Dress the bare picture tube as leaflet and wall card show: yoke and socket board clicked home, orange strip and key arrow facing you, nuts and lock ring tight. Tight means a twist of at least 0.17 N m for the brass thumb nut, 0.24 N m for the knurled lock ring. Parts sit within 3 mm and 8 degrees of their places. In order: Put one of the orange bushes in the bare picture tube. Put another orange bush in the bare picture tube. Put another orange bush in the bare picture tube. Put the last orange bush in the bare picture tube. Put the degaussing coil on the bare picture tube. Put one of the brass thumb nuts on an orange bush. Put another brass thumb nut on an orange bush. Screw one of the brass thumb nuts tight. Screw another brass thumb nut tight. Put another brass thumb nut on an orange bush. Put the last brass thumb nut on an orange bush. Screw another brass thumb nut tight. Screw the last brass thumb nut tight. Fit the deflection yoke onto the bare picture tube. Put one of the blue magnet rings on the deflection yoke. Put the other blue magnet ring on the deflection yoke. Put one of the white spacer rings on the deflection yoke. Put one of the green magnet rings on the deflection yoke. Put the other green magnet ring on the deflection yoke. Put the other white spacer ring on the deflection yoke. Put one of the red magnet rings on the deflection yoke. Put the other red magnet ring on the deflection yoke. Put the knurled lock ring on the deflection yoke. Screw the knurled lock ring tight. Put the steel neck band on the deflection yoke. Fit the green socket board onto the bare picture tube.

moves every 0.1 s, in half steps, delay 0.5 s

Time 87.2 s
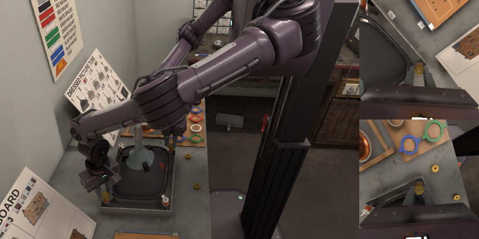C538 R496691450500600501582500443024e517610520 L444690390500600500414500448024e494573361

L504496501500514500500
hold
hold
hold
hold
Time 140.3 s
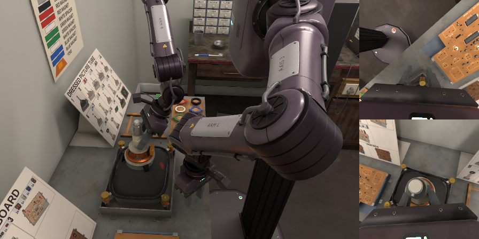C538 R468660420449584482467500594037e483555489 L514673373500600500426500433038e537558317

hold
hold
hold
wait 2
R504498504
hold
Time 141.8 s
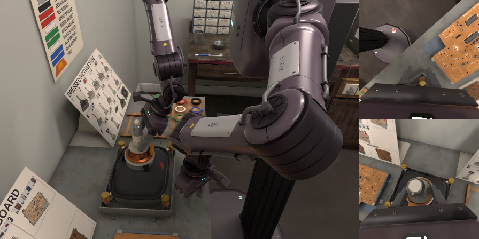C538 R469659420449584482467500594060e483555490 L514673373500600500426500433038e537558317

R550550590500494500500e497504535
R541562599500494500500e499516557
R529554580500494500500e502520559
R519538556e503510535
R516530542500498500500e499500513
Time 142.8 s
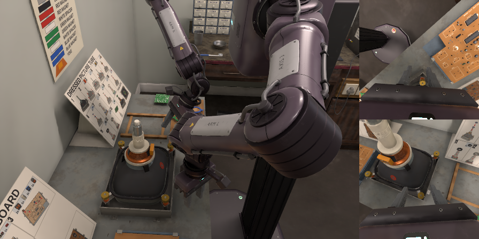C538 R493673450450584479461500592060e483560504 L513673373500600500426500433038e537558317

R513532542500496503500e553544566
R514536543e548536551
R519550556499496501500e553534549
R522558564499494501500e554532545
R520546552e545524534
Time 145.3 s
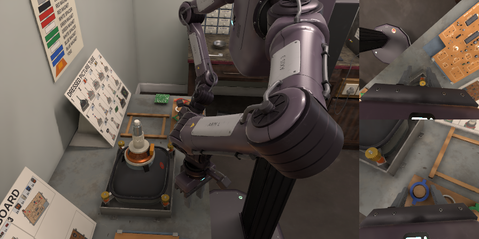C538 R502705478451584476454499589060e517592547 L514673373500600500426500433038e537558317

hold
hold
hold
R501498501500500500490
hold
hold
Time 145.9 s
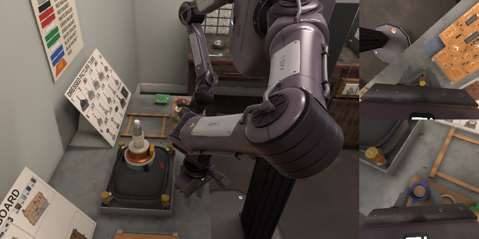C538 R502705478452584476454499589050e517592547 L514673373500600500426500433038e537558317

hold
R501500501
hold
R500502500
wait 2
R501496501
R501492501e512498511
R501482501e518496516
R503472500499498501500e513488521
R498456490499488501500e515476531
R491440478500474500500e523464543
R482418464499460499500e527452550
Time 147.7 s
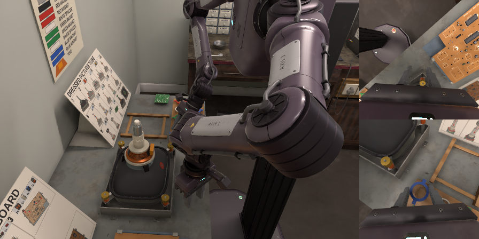C538 R501693474456584469442499582050e523584558 L514673373500600500426500433038e537558317

R468400432501444499500
R465402429501442499500e418450445
R462406423501442499500e413446429
R458410419501444499500
R455422414500446500500
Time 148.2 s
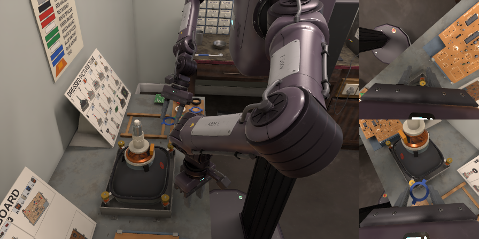C538 R491663458477583450409500541050e515569560 L513673373500600500426500433038e537558317

R456440415500448500500
R461468422500456500500
R467492436499466501500
R479506458499476501500
R491510480499486501500
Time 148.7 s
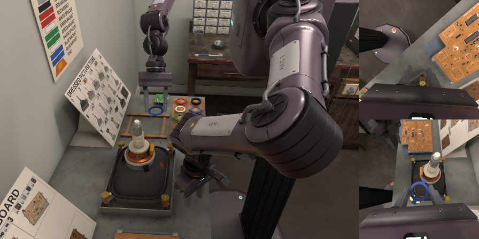C538 R480638437507584446401500488050e493556540 L513673373500600500426500433038e537558317

R498506496
hold
hold
R501500501
hold
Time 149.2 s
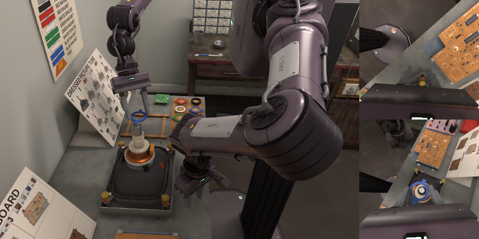C538 R471633419525584452411500455050e484552519 L513673373500600500426500433038e537558317

hold
hold
hold
hold
hold
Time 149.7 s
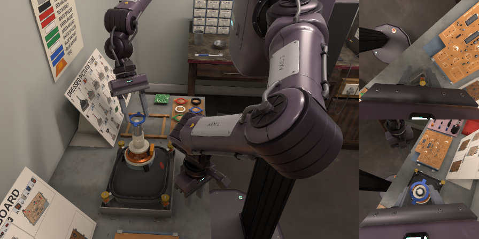C538 R471634419525584451411500454050e484553518 L514673373500600500426500433038e537558317

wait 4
R502506504506500503500
R502516504511500505500
R501528501513500507500
R503536500514500508500
R504540501513500507500
R503538503510500507500
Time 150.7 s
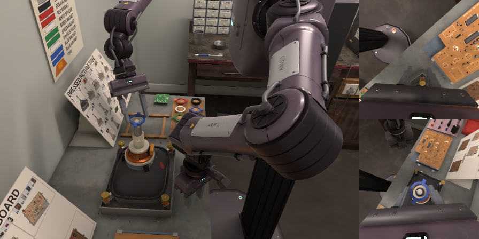C538 R471634419525584452411500454050e484552517 L514673373500600500426500433038e537558317

R503530503507500504500
R503518503503500503500
R503508503501500501500
hold
hold
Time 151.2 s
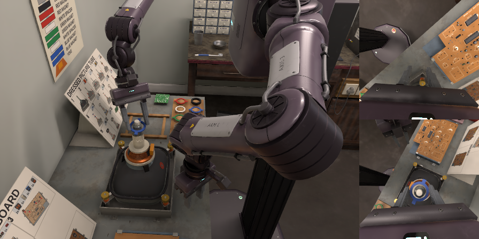C538 R471643418520591463411500454050e483554510 L514673373500600500426500433038e537558317

hold
hold
hold
hold
hold
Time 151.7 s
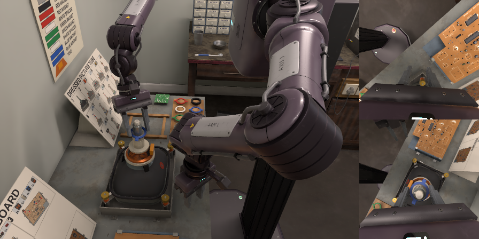C538 R471647418518592466411500454050e483554508 L514673373500600500426500433038e537558317

R500500503
R500504503
R502504504
R502502507
R502502507496500499500
R502504504489500495500
R503510503481500491500
R501516501477500487500
R501524501484500491500
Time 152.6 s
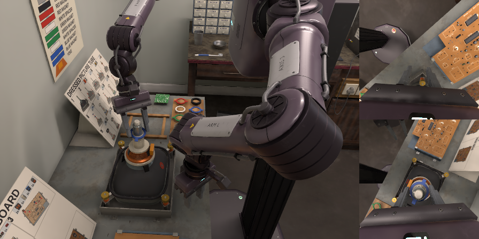C538 R470648419518592465411500454050e483555508 L514673373500600500426500433038e537558317

R501528501
R504532501
R504532501
R503524503499500501500
R502516504
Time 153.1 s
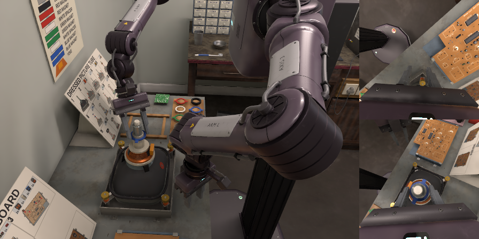C538 R470651419525585453411501454050e484560514 L514673373500600500426500433038e537558317

R502508504
hold
hold
R501498501500500500510
hold
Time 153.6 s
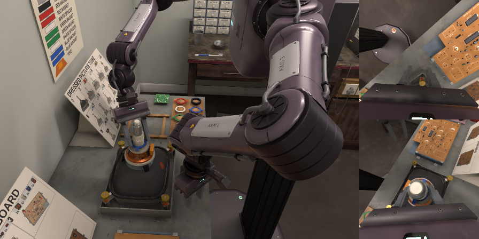C538 R470660419525584452411500454050e485565512 L514673373500600500426500433038e537558317

hold
hold
hold
hold
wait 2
R496496513
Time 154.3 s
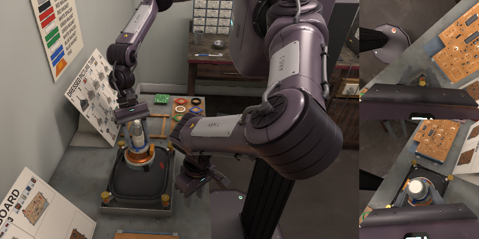C538 R470660419525584452411500454060e485566512 L514673373500600500426500433038e537558317

R491494527
R478488550
R472488567500502500500
R490498575500512500500
R515514580500526500500
R538530591500536500500
R554540600500544500500
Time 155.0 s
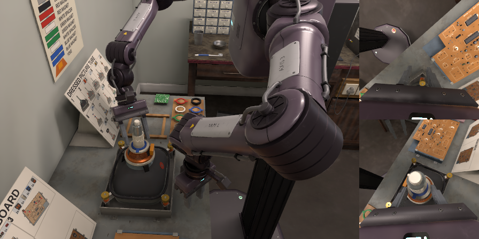C538 R468659423525584452411500454060e485565514 L514673373500600500426500433038e537558317

R561544604500548500500
R564546604499548501500
R566546603499546501500
R566546603500546500500
R566546603500546500500
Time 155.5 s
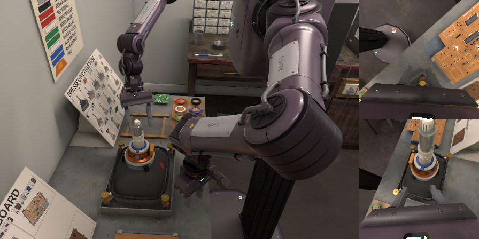C538 R472664448511584447402500479060e496566542 L514673373500600500426500433038e538558317

R567544601500546500500e588490550
R568544602500548500500e578486537
R566544603499548501500
R567542604499546501500
R568540602500546500500
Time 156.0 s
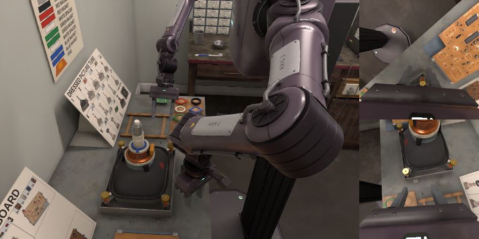C538 R490677477486584448403500525060e524569565 L514673373500600500426500433038e537558317

R567538604500548500500
R566536603499548501500
R560530594500542503500e528512502
R551524580501534501500e527512501
R537514557500524500500e516512498
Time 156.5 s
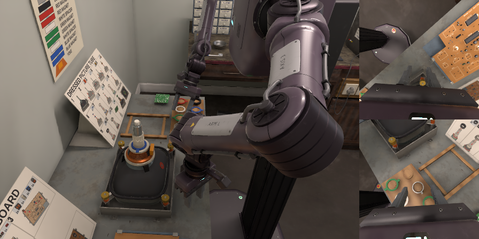C538 R509689506465584459424500565060e543566573 L514673373500600500426500433038e537558317

R522506532500516500500
R509504514
hold
hold
R501498499
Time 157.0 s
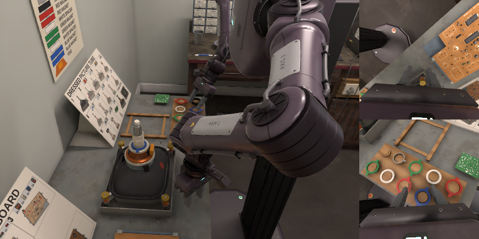C538 R523697530452584473451500587060e550568573 L514673373500600500426500433038e537558317

hold
hold
R501500499
R501500496
hold
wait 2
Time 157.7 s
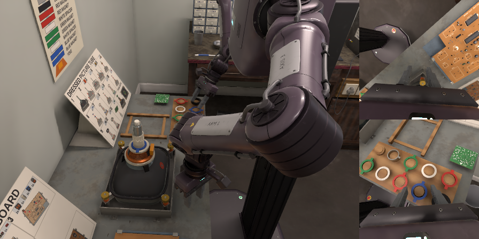C538 R525697531452584475454500589060e550568573 L514673373500600500426500433038e537558317

R501506499
R501516496
R501522496
R501526501
R503524500
R503520500
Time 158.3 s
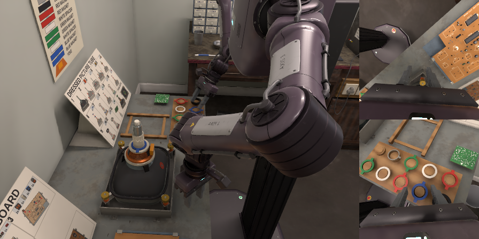C538 R524697531452584475454500589060e550569573 L514673373500600500426500433038e537558317

R501512499
hold
hold
R503498500500500500482
hold
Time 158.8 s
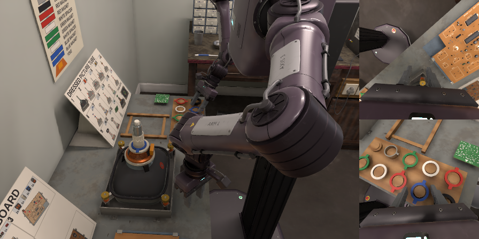C538 R524703531452584475454500589060e548575571 L514673373500600500426500433038e537558317

hold
hold
hold
hold
hold
hold
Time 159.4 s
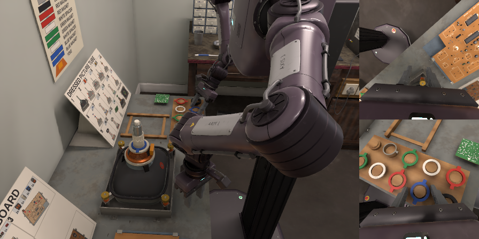C538 R524705530452584475454500589053e548576571 L514673373500600500426500433038e537558317

R501496501
R501490501
R501482499
R500472497
R495456487501492501500
R489442473500480500500
R477428448500470500500
R466416425500464500500
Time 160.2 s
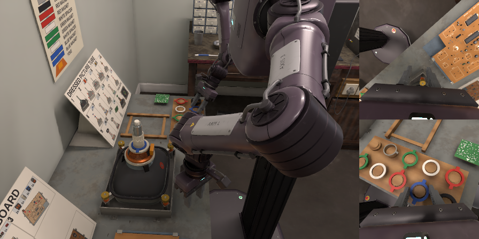C538 R524703531452584475454500589051e548574571 L514673373500600500426500433038e537558317

R460416411500462500500
R457420405497460500500
R456424404499460499500
R454428402500460500500
R454430400500460500500
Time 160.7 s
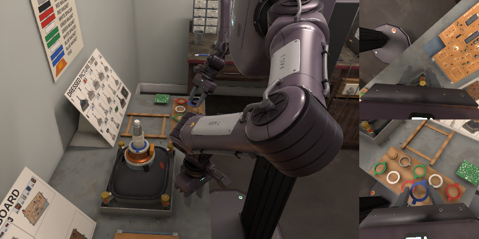C538 R519686520458584467437499578050e553559575 L514673373500600500426500433038e537558317

R454432400499460499500
R454434400499460499500
R453436398500462500500e406538475
R454440397501462499500
R453442398501460499500
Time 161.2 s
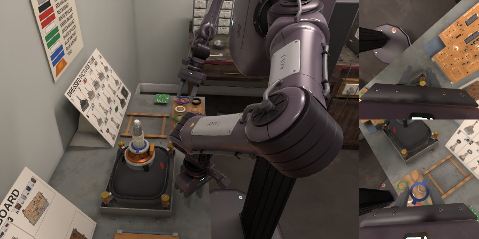C538 R506665493473584453412499548050e551556576 L514673373500600500426500433038e537558317

R453442395500460500500
R453444395500460500500
R451446394500460500500
R453448393500460500500
R453456395500462500500
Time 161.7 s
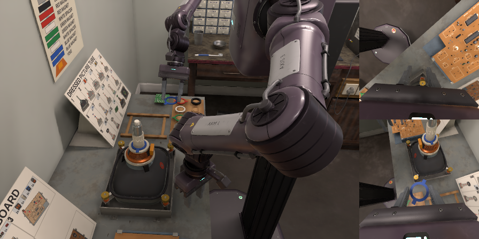C538 R492648464493584446401500512050e525565567 L513673373500600500426500433038e537558317

R454464400499464501500e420470381
R462478412500470503500e440472389
R470492433500476503500
R483508462500484500500
R492514485499490501500
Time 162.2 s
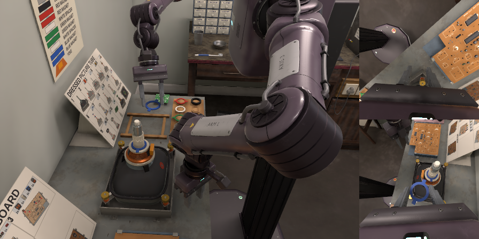C538 R478634435514584448403501474050e495566540 L513673373500600500426500433038e537558317

R500510497
hold
hold
R501498501
hold
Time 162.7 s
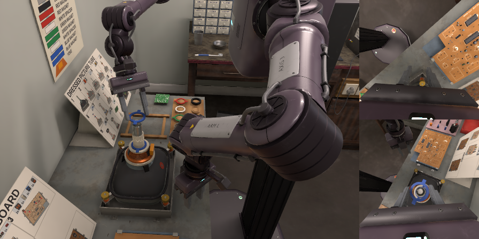C538 R471633418524584452411500455050e485561519 L514673373500600500426500433038e537558317

hold
R502498504
hold
hold
hold
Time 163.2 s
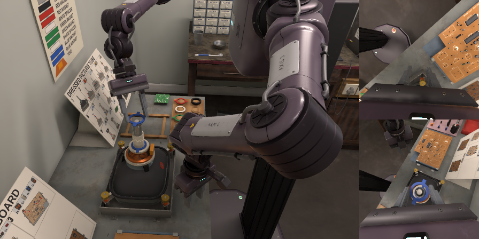C538 R470633418524584452411499454050e485562519 L514673373500600500426500433038e537558317

R503508503504500501500
R504518501510500504500
R504528501513500507500
R503536500514500508500
R504540501513500507500
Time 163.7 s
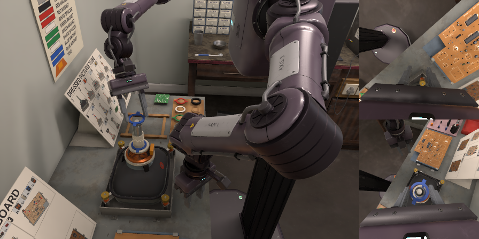C538 R470633419524584452411499455050e485562519 L514673373500600500426500433038e537558317

R504538501510500507500
R503532503507500504500
R503520503506500503500
R503510503
hold
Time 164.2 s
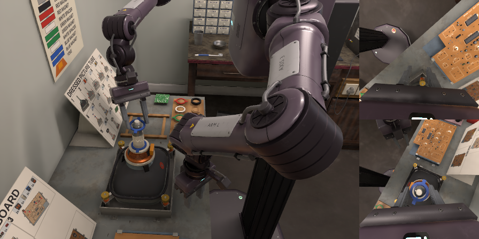C538 R471642418520590462411500454050e484562512 L514673373500600500426500433038e537558317

R501498501
hold
hold
R503500503
R503502503
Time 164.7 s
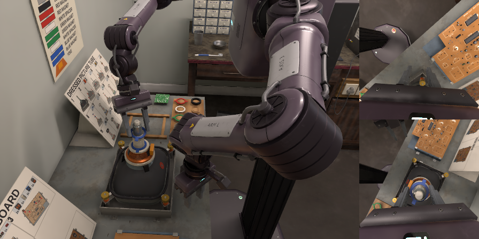C538 R471647418518592466411500454050e484563509 L514673373500600500426500433038e537558317

R500504506
R499502507497500500500
R500502506494500497500
R502504504489500495500
R501508501481500491500
R503514500477500489500
R503522503483500492500
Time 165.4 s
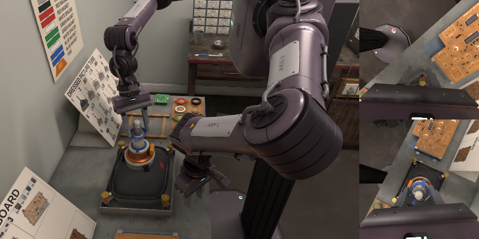C538 R470648419518592466411500454050e484564510 L514673373500600500426500433038e537558317

R502528504
R503530500
R503530500
R501522501
R502514504
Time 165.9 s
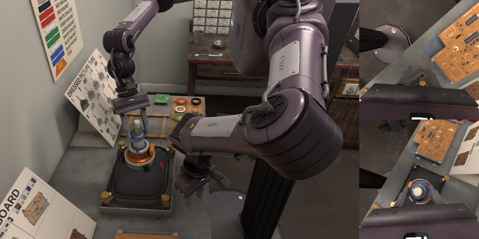C538 R470651419524585453411500454050e486570516 L514673373500600500426500433038e537558317

R503508503
R503502503
hold
hold
R503498503500500500510
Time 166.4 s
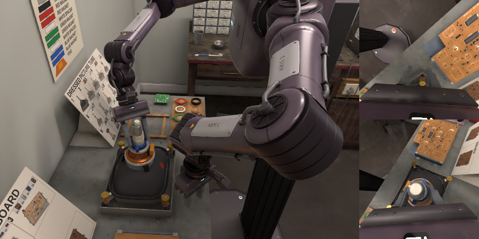C538 R470658419525584452411500454050e487573514 L514673373500600500426500433038e537558317

hold
hold
hold
R501498501
hold
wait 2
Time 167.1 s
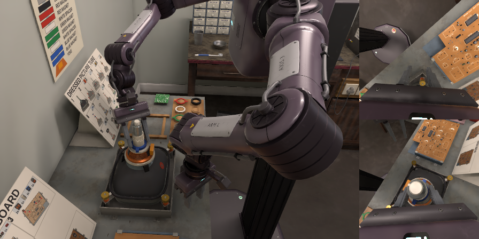C538 R470659419525584452411500454051e487573514 L514673373500600500426500433038e537558317

R496496513
R491494527
R479490549
R474488569500502500500
R493502575500508500500
R522522573500516500500
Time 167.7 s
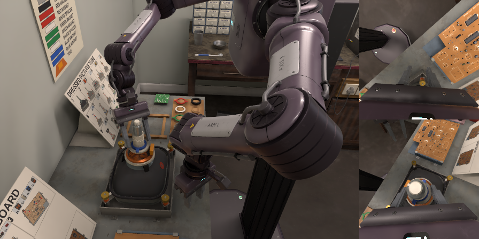C538 R470659419525584452411500454060e487573514 L514673373500600500426500433038e537558317

R551540578500524500500
R571552585500528500500
R581560587500530500500
R582560585499530501500
R583560584500530500500
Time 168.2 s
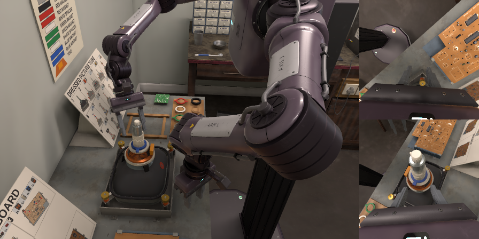C538 R466658433523584451410500457060e489570524 L513673373500600500426500433038e537558317

R585560582500532500500
R585558582500532500500
R588556585500530500500
R588554585499530501500
R586552584499530501500
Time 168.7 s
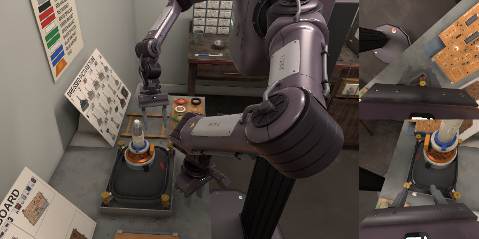C538 R486674458508584447401500485060e513578554 L514673373500600500426500433038e538558317

R576544577500526500500
R566534567500522500500
R545522548500518500500
R529512530500510500500
R513504512
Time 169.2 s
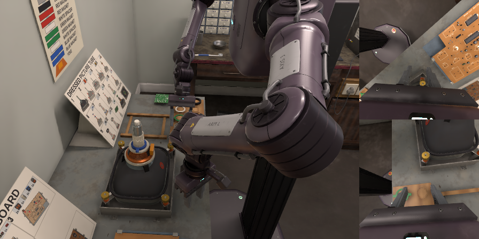C538 R510690481492584447401500515060e535576568 L514673373500600500426500433038e537558317

R506500503500502500500
hold
hold
hold
hold
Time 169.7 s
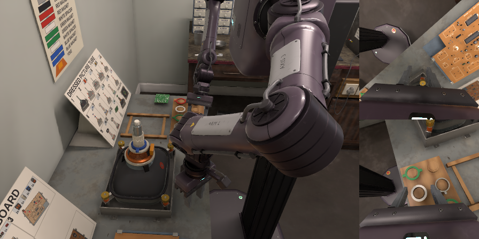C538 R524697495484584449405500530060e542575570 L514673373500600500426500433038e537558317

R501500499
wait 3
R501508499
R501516499
R501522499
R501526499
R501526499
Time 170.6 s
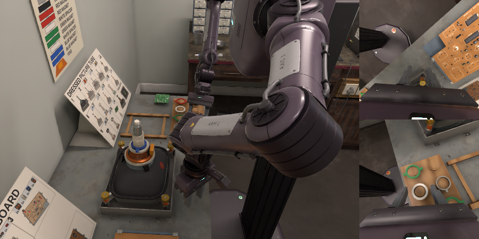C538 R524697494483584449405500531060e542575570 L514673373500600500426500433038e537558317

R500520500
R501512501
hold
hold
R501498501500500500482
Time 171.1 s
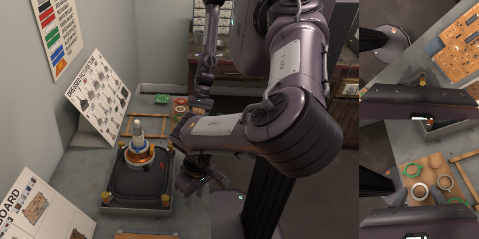C538 R524703494483584448405500531060e541580568 L514673373500600500426500433038e537558317

hold
hold
hold
hold
hold
hold
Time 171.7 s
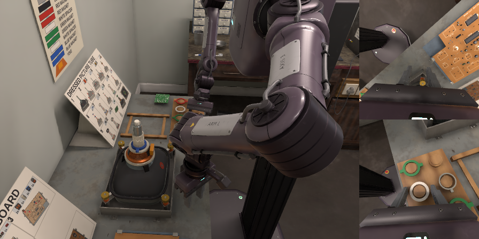C538 R523705494483584448405500531060e540581567 L514673373500600500426500433038e537558317

hold
R501496499
R501490499
R501482501
R501472499
R495456490499498501500
R487438479499496501500
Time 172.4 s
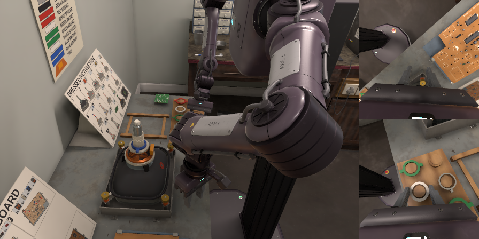C538 R523705494483584448405500531051e540581567 L514673373500600500426500433038e537558317

R472418460500494500500
R460406440500492500500
R452404428500492500500
R448408421500492500500e463492493
R446412420500490500500
